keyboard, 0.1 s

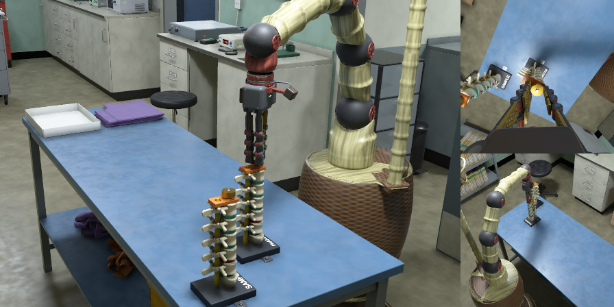R 78 479 1290, 1 100 1, 46 -1 89, 27. Base. Camera 749, 1 35 94, 100 -2 0

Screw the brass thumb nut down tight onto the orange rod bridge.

> e12 x11
